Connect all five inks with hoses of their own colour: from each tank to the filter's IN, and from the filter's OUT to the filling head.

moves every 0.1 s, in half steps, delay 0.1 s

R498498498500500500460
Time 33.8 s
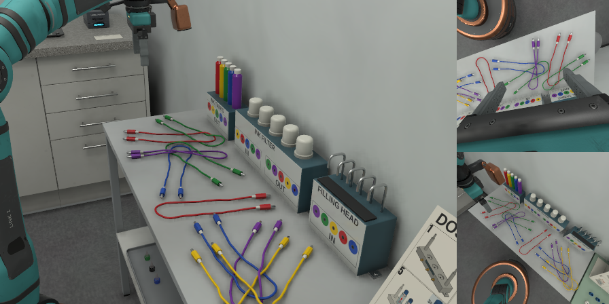C528 R441602574500600500468500595110

R509506489502500496460
R527520475503502492460
R552540456506504485460
R574558441507504479460
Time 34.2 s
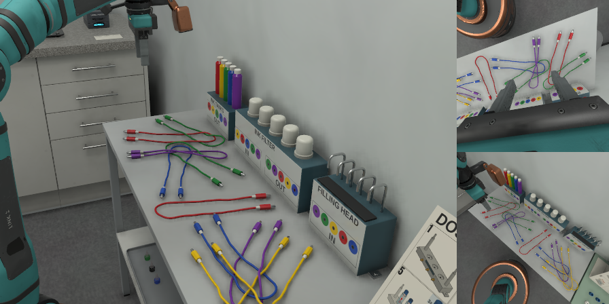C528 R444603573502600501468500595058

R590568431507506475500
R598574426508506471500
R601576424510506471500
R601578422510506469500
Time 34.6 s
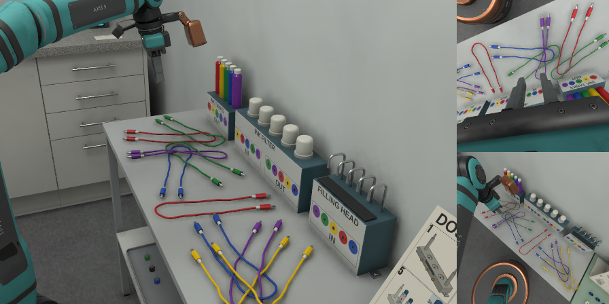C528 R457614563515599504471500596028

R601578422508506469500
R601578422508506469500
R601578422508506469500
R601578422508506469500
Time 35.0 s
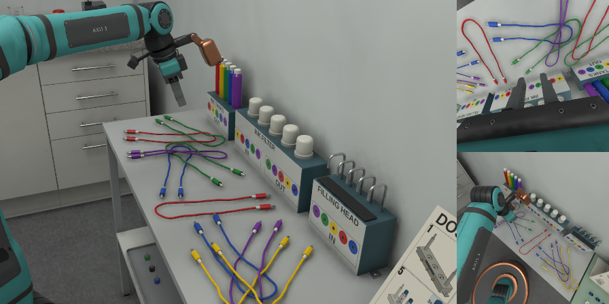C528 R473626552530595508474500597028

R599578422508506469500
R599578424506506469500
R599578424506506469500
R601578424506506469500
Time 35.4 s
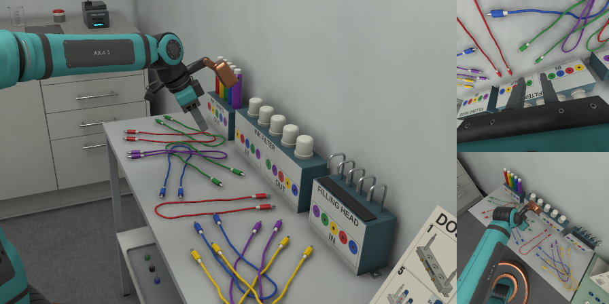C528 R488639540545589511477500597028

R601580424506506469500
R601580424506506471500
R594574429506506472500
R585566436505506474500
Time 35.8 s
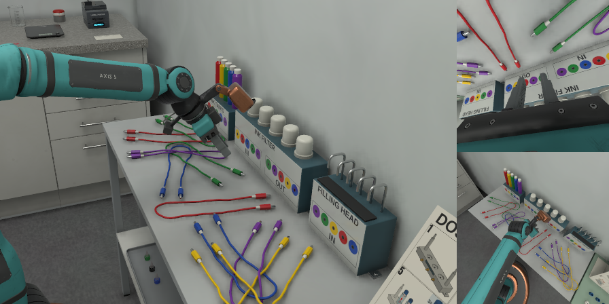C528 R504651529558580512480500598028

R569554446503506478500
R554542457502504482500
R536528470502502486500
hold
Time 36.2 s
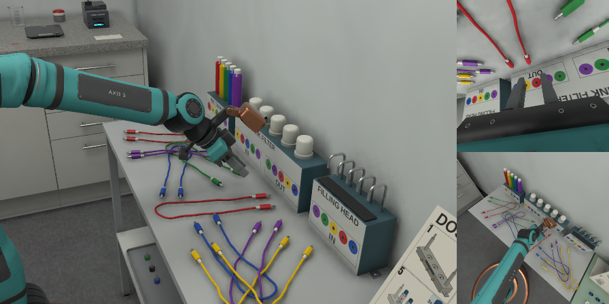C528 R515660521567573512482500598028

hold
hold
hold
hold
hold
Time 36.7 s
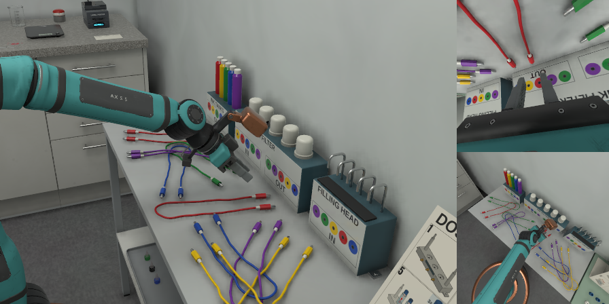C528 R517661519569571512483500598028

hold
R498496498
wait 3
R500500500
R508510501
R520526505500502498500
R535548507
R545566508
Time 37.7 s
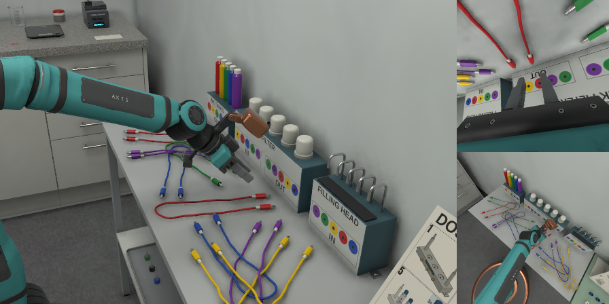C528 R518663519569571512483500599028

R539566507500500498500
R530558504500500498500
R516544502
R508532501
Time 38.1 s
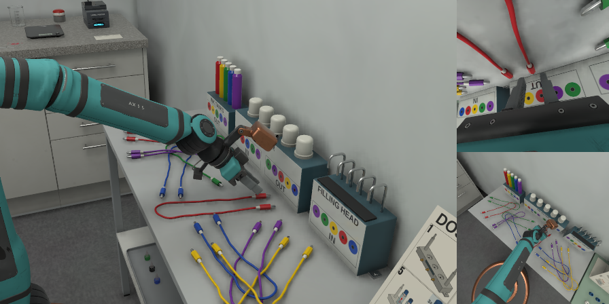C528 R524673521570571512483500599028

R502524500
R500516498
hold
hold
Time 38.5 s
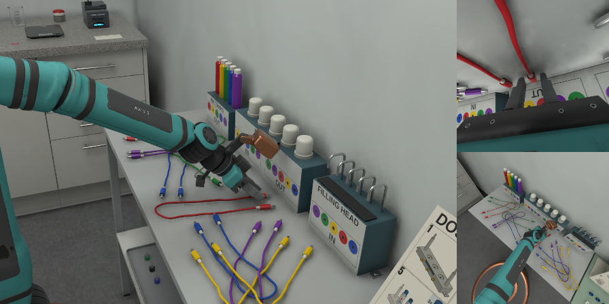C528 R525677521570570512483500599028

hold
R500498500500500498472
hold
hold
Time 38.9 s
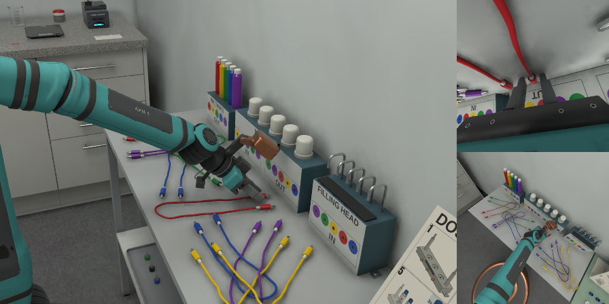C528 R525678521570570512483500599016

R498498500
hold
hold
R495474495500496500500
R489448493500490502500
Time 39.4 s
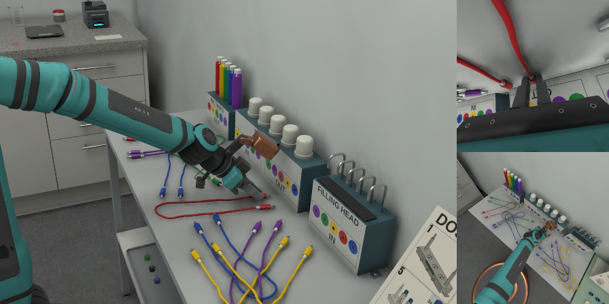C528 R525678521571570512483500599013

R480414485500480502500
R474398483500472502500
R486406486502468500500
R505426495502468500500
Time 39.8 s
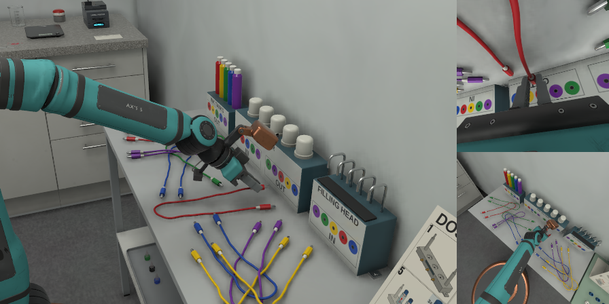C528 R523668519569571517476501597013

R526460505502476500500
R535486513500484500500
R529498512
hold
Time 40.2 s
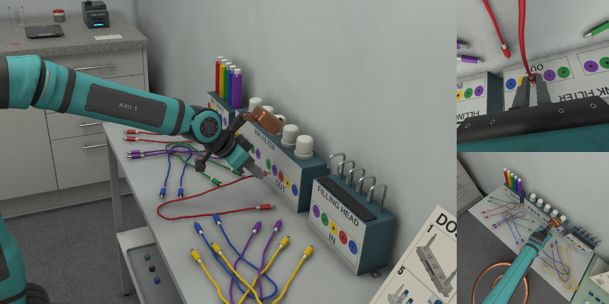C528 R525660519565571527462500593013

hold
hold
hold
R504512501504500501500
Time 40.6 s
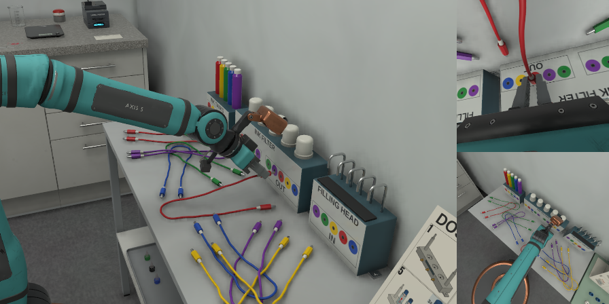C528 R527660520565571528461500592013

R512524504508500501500
R517528506512500504500
R519522509513500506500
R519512509513500506500
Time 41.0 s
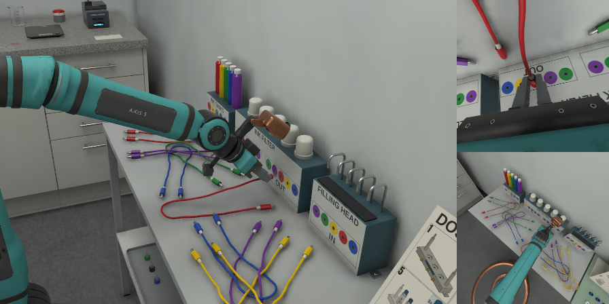C528 R529664521564570530461496592013

R521504509513500506500
R523498509
R523498509
R523498511502500498500
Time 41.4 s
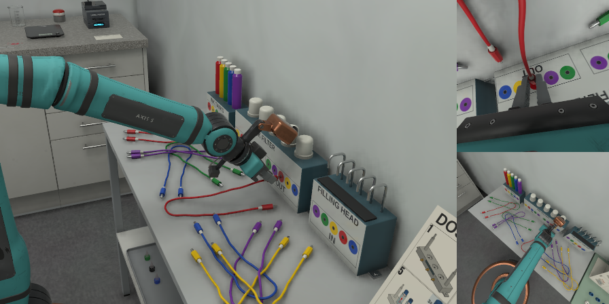C528 R533665522562570535461489591013

R525500511499500494500
R525500511495500491500
R523500509491500489500
R525500511491500489500
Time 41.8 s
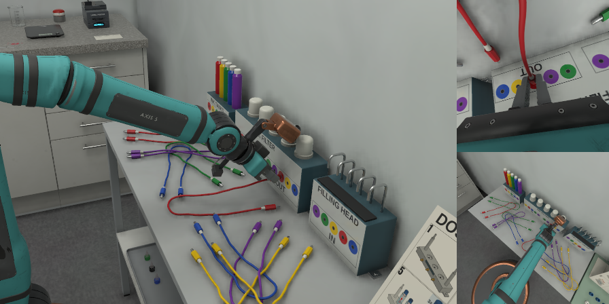C528 R534665523562570534461491592013

R523500509491500489500
R519500509491500491500
R517500506491500491500
hold
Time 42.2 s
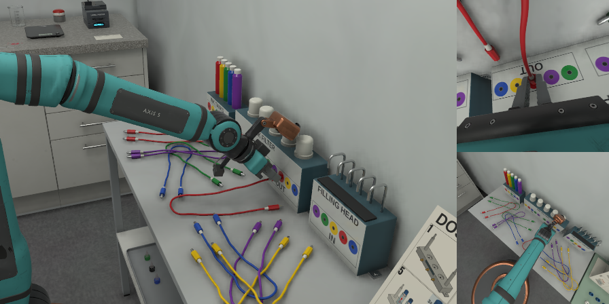C528 R535665524564570530460497592013

hold
hold
hold
hold
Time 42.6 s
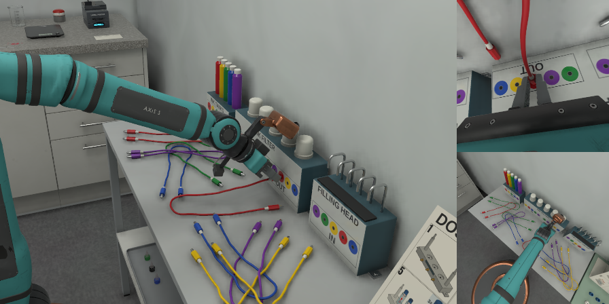C528 R535665524565570529460499592013

R508500503501502496500
R498498498500502498500
R496498498500502500500
hold
hold
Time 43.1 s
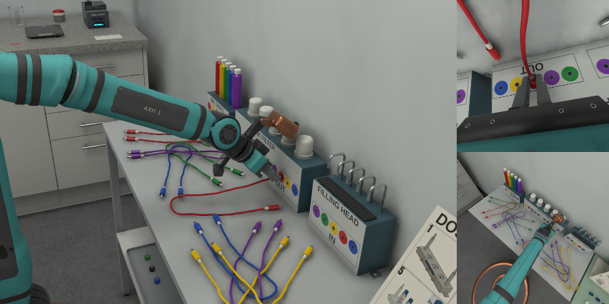C528 R535665524565570528460500592013

hold
hold
R496498498500500500513
hold
hold
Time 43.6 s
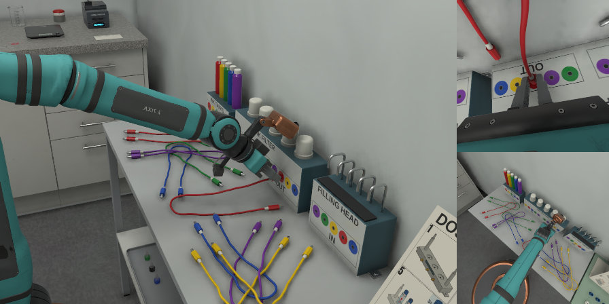C528 R535665524565570528461500592026

hold
R495478489500498500500
R486444470500494500500
R485422444500488498500
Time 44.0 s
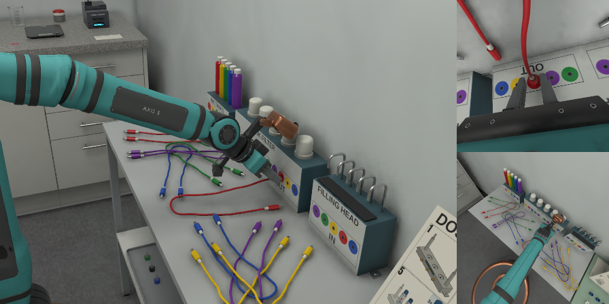C528 R535665523565570528460500592026

R490428420500480498500
R502448405500476498500
R512472395500472498500
R517482387502468496500
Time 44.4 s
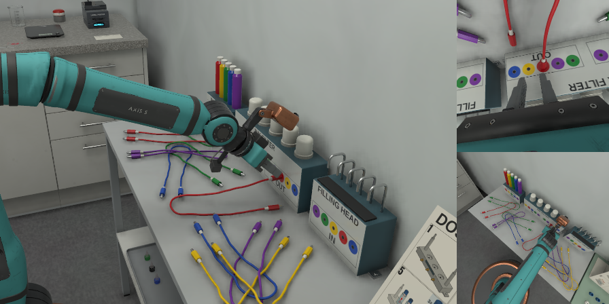C528 R533655513563570534453500588026

R520488380502466496500
R525492372503462494500
R525494366502460496500
R528498364502460496500
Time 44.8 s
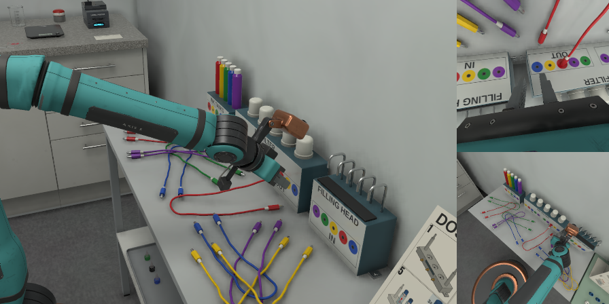C528 R536653495557569545438499579026

R526506362502460496500
R526518364502462496500
R522530374502464496500
R521538388502468498500
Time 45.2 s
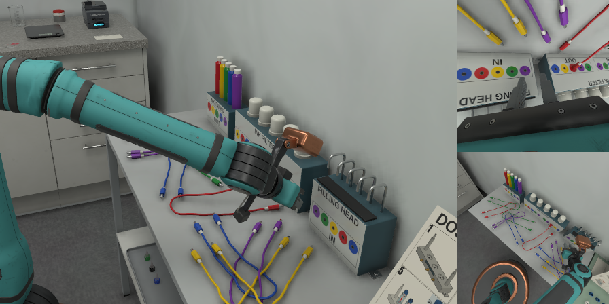C528 R541653474547567557423500564026

R516538409502474498500
R511536431500480500500
R506526454500486500500
hold
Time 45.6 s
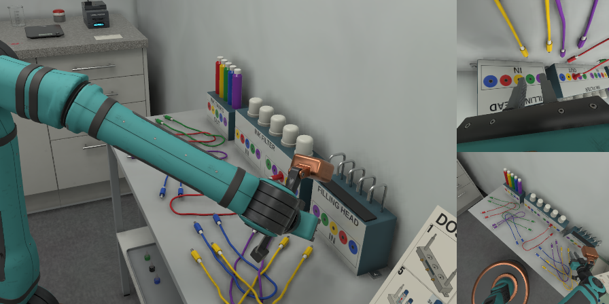C528 R544659459539566565414500551026

hold
hold
R498498500
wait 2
R501506506
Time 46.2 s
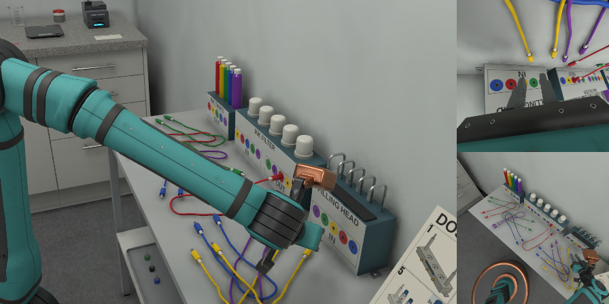C528 R544661455536566566412500548026

R506518517
R514538530500500498500
R523558543502500498500
R523566543
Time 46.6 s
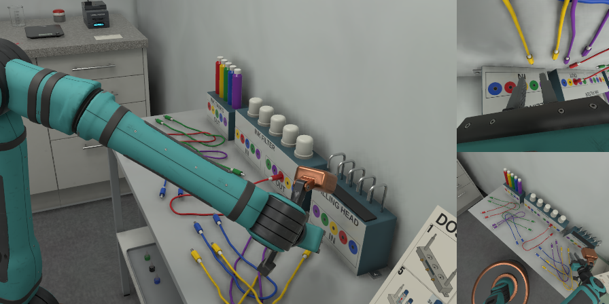C528 R546665458536566566413500548026

R518562535
R509548521
R504536513
R501526508
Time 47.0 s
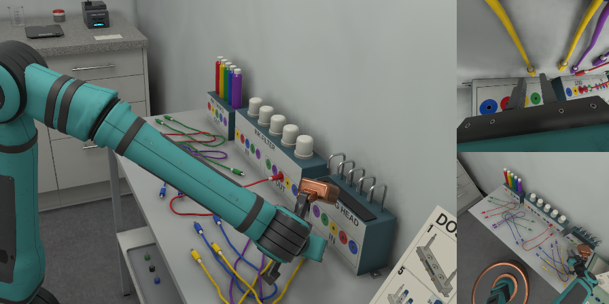C528 R549675463536565566412500548026

R499518504
hold
R498504502
hold
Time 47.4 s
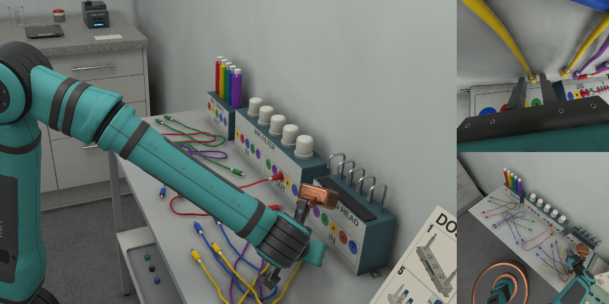C528 R549678464537565566412500548026

R498500502500500498474
hold
hold
hold
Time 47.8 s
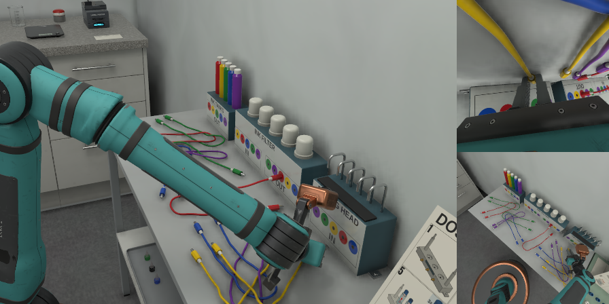C528 R549678464537565567412500548013

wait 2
R496474499500508500500
R492450499500514500500
R488432496500528500500
R485430494500536500500
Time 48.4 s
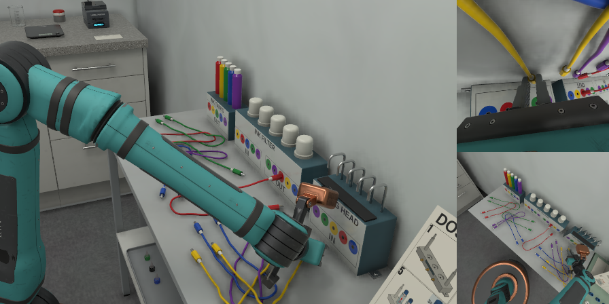C528 R549676464539565566414500551013

R483438492500544500500
R483446492500548500500
R483450492498548500500
R483454494498548500500
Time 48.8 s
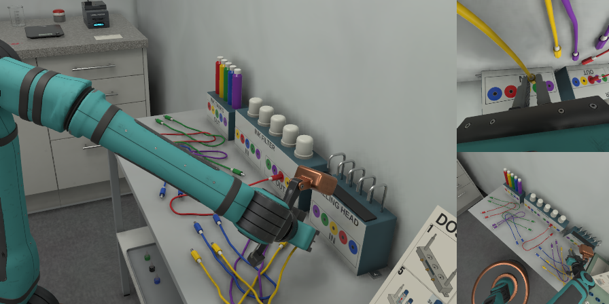C528 R547666462551565556426500567013

R485456494498548500500
R491460495500548498500
R510474503500542498500
R529490512500536498500
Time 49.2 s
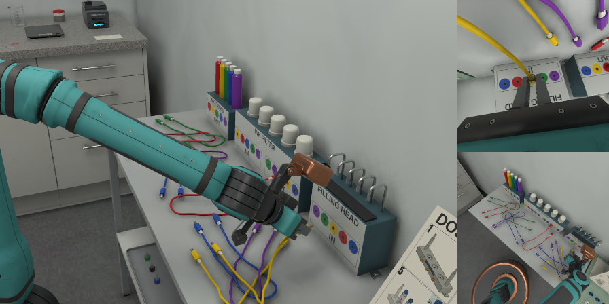C528 R545660461563565541446500584013

R542504518
R542512518500514500500
R528510514
hold
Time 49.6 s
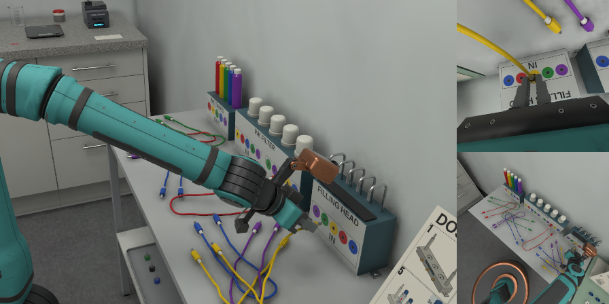C528 R550659463569565531459500591013

R505500505
hold
hold
hold
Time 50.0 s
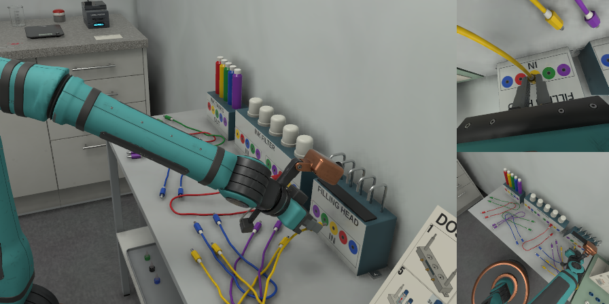C528 R552660464570565530460500592013

hold
R504512502504500501500
R509524505508500503500
R515528508512500504500
R519522509511500506500
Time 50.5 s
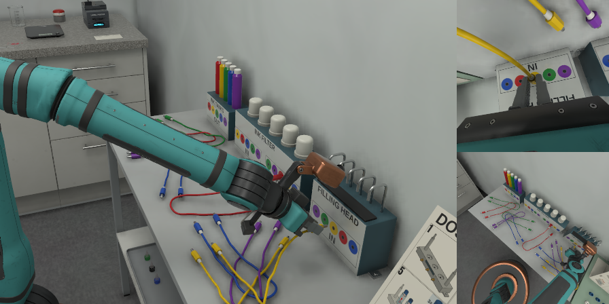C528 R553662465569565531461498592013

R521510509513500506500
R521502511511500506500
R523498511510500503500
R523498511
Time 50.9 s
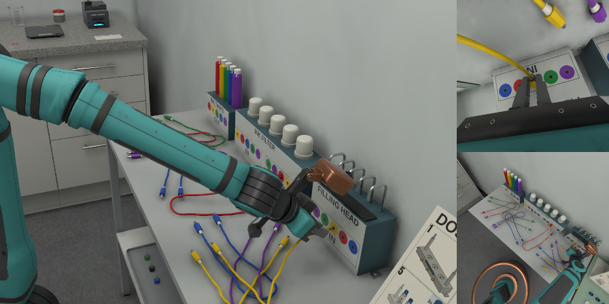C528 R557665466567565536461490591013

R523500511502500498500
R523498511497502494500
R525500511493502491500
R521500511491502491500
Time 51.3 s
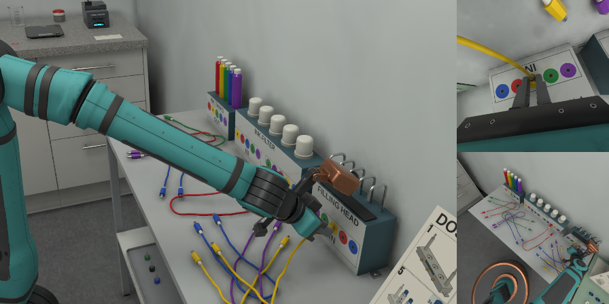C528 R559665467567565536461490591013

R523500511491500491500
R521500509491500491500
R519500509491500491500
R515500506491500491500
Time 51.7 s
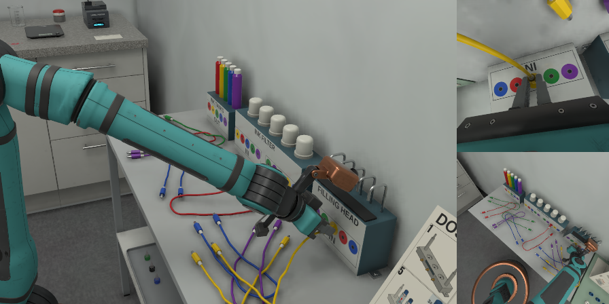C528 R560665468569564533460496592013

hold
hold
hold
hold
R508498503498502498500
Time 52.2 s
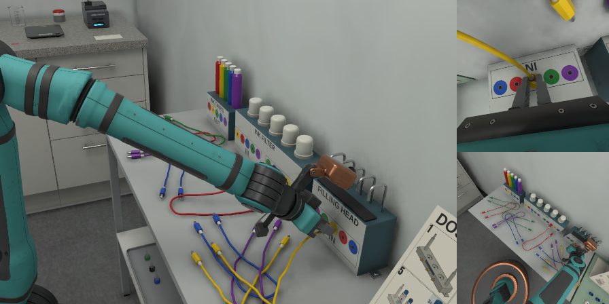C528 R560665468570564531460499592013

R498498500498502500500
hold
R496498499
hold
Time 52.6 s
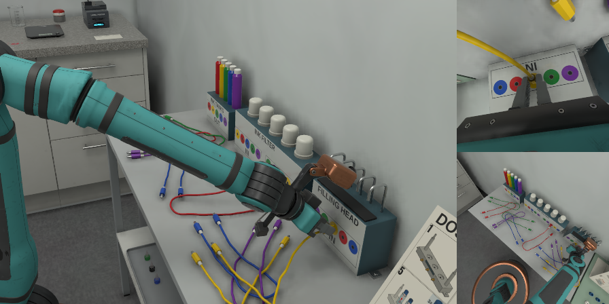C528 R560665468570565531460500592013

hold
hold
R498498500498500502513
hold
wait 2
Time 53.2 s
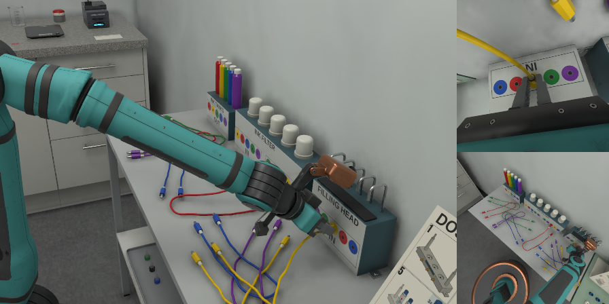C528 R560665468570565530460500592013

R496498499500502500500
hold
hold
R498496500
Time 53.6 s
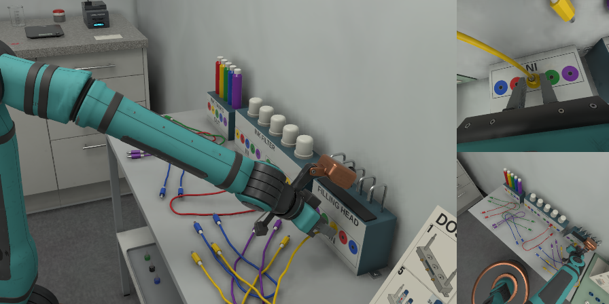C528 R560665468570565530461500592026

R494484499
R482464500
R464442513500502500500
R441430533500504500500
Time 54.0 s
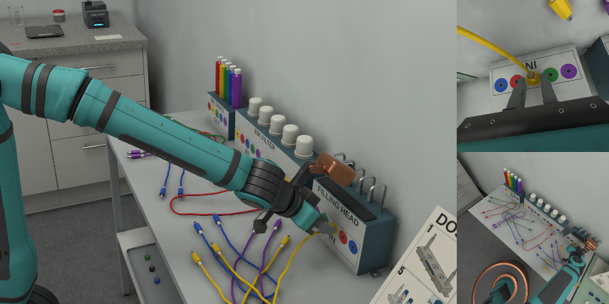C528 R559662468570565530461500592026

R426436559500506502503
R415452580498508502500
R411472595498510502500
R410488603500510502500
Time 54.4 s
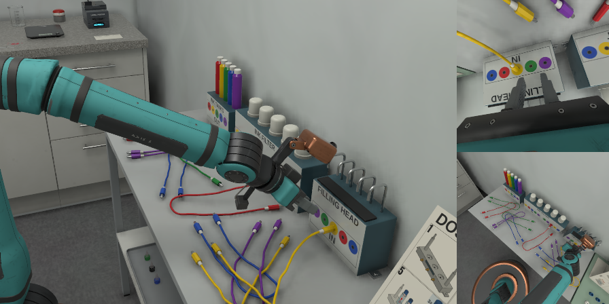C528 R548653476570566527464500593029

R411504608500510502500
R414516606500510502500
R419530598499510504500
R428536588
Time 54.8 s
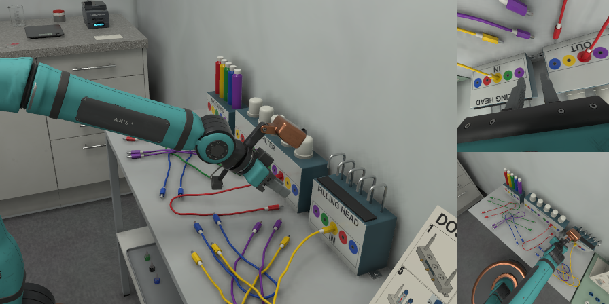C528 R535654493571567522469501595029

R440538571502508502500
R453532554
R467524536
R481512522
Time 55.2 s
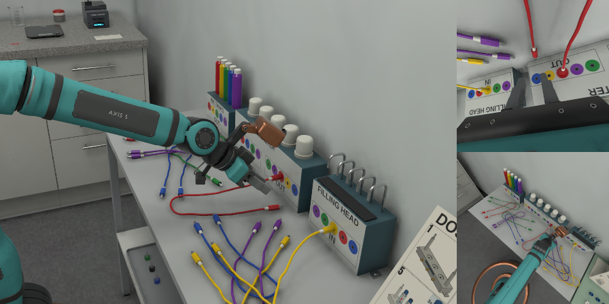C528 R526660503571568519473500596029

hold
hold
hold
hold
R508512501500502500500
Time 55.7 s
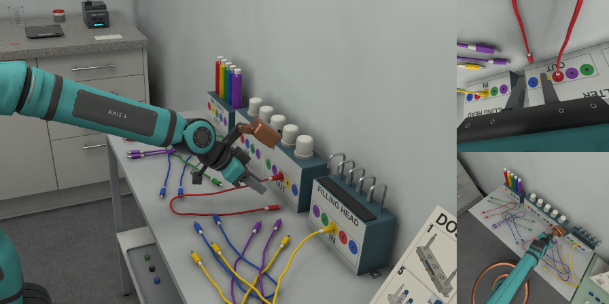C528 R524661506571568520473500596029

R520526505
R535550509500502498500
R545564512501502496500
R539566511
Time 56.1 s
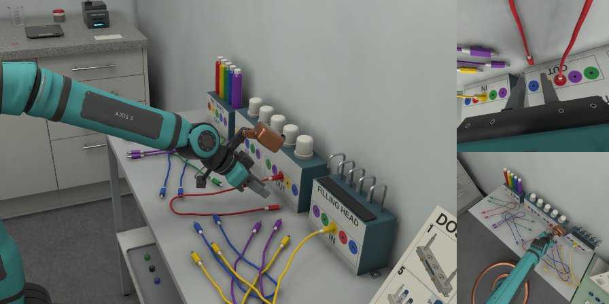C528 R528666506571567519474500597029

R529556508
R516542504
R508532501
R502524500
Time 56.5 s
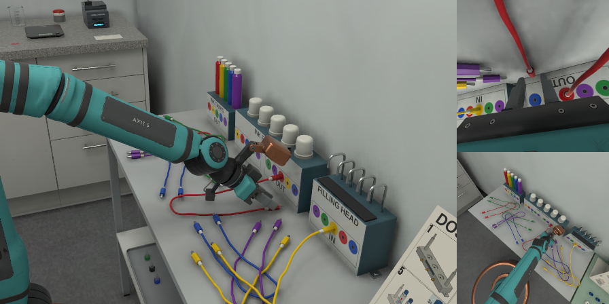C528 R533675508572566519475500597029

R500516500
hold
hold
hold
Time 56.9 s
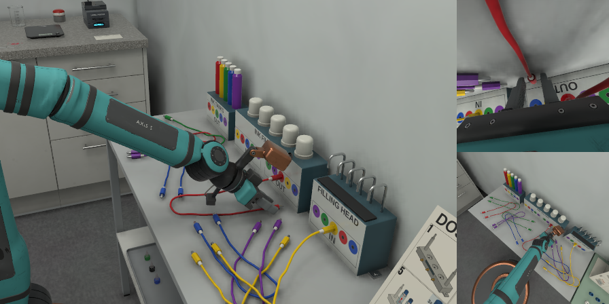C528 R533678508572566519475500597029

hold
R498498500500502500471
hold
hold
hold
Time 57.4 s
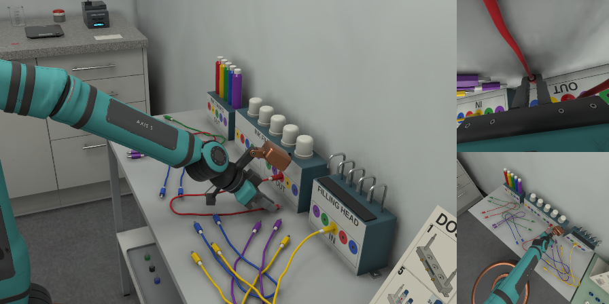C528 R533678508572566518475500597013

hold
hold
R497474492500498500500
R494446481
R498410467
